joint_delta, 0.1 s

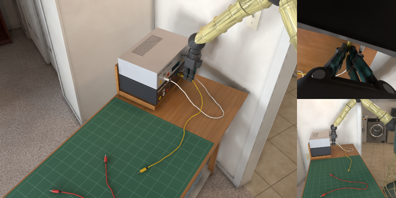R joints 149 41 -29 95 -22 -34 -5, 594 -758 70, 9 -4 -100, -41 -91 0, 11. Torso joints 591. Camera 599 561 1105, 12 -73 -68, -99 -16 0

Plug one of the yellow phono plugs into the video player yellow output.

R494502507488501502500489
